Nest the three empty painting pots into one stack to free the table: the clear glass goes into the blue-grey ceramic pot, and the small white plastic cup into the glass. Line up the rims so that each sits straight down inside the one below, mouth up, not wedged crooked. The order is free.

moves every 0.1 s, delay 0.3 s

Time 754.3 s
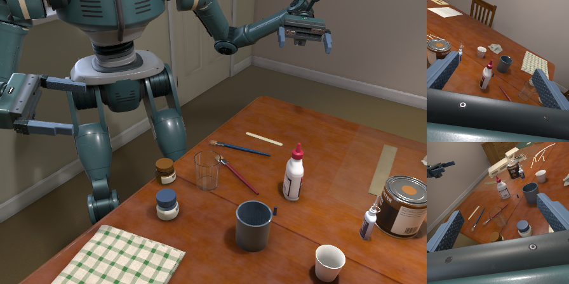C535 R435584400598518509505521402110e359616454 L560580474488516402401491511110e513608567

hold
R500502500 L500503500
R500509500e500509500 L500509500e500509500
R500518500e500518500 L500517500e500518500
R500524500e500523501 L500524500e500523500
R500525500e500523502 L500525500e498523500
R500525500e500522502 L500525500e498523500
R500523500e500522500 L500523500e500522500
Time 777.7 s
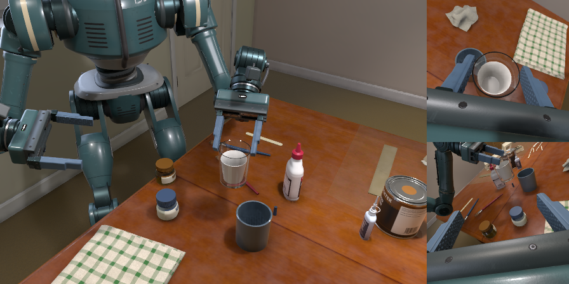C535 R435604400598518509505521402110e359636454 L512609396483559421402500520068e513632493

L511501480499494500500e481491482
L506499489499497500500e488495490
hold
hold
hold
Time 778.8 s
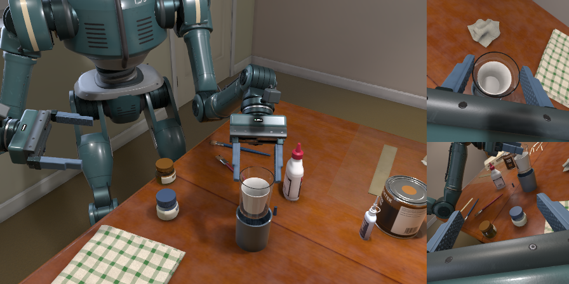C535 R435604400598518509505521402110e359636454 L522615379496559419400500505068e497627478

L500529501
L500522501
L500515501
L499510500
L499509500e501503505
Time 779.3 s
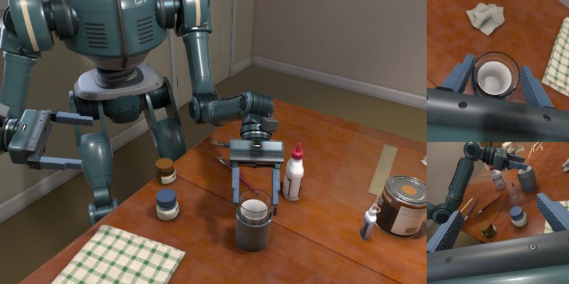C535 R435604400598518509505521402110e359636454 L522630380496559419400500505068e494632484

L500505501
hold
hold
L500503501500500500521
hold
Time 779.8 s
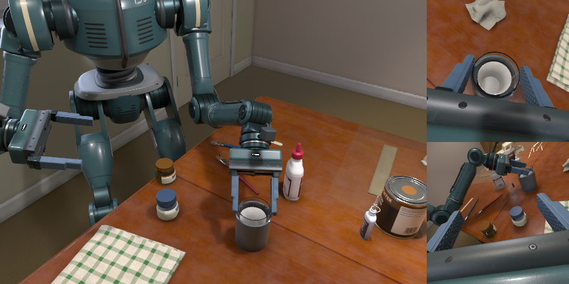C535 R435604400598518509505521402110e359636454 L522634379496559419400500505068e494633486

L500502500
hold
hold
hold
L500495502500500500521
L499487505
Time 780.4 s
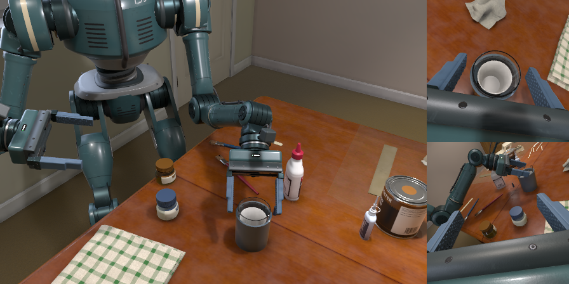C535 R435604400598518509505521402110e359636454 L522634380496559419400500505089e494633486

L497477512
L494470520
L493467527
L492468530
L493474526e490501500
L495482519e488499496
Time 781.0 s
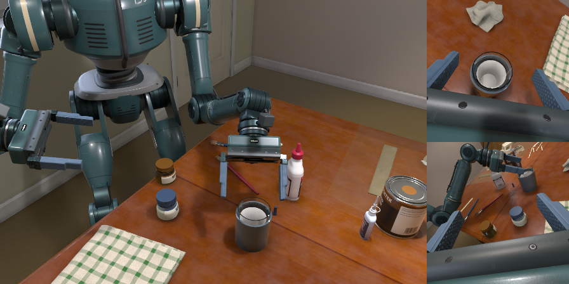C535 R435604400598518509505521402110e359636454 L520624386496558419400500505110e493634487

L497490511501500500500
L499496505
hold
hold
hold
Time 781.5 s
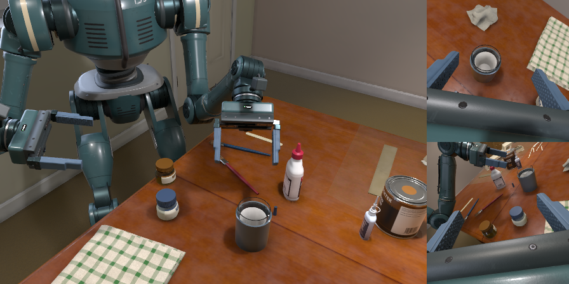C535 R435604400598518509505521402110e359636454 L517614397496559419400500505110e489634486

hold
hold
hold
hold
hold
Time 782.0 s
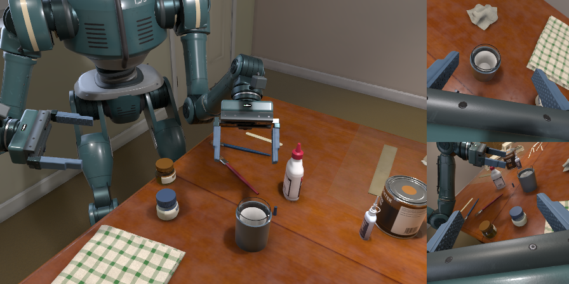C535 R435604400598518509505521402110e359636454 L517614397496559419400500505110e489634486

hold
hold
hold
hold
hold
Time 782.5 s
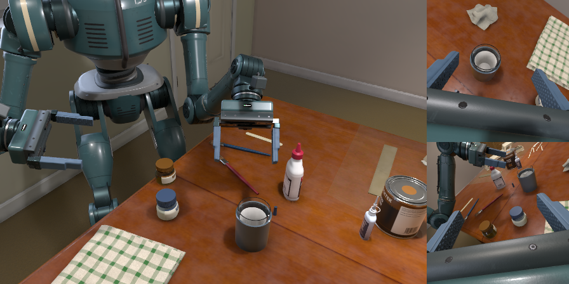C535 R435604400598518509505521402110e359636454 L517614397496559419400500505110e489634486

done
